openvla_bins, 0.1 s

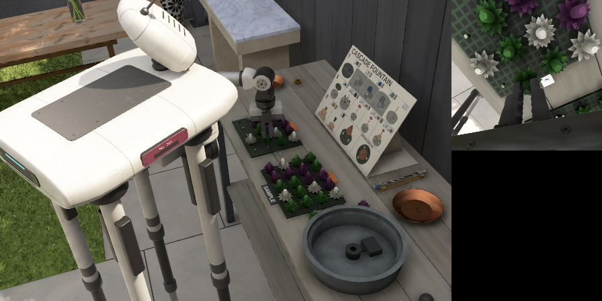R 149 -60 1832, 10 80 60, 99 -8 -7, 12. Base. Camera 1959, -10 -79 -60

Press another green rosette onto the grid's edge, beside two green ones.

128 128 128 128 128 128 1 128 128 128
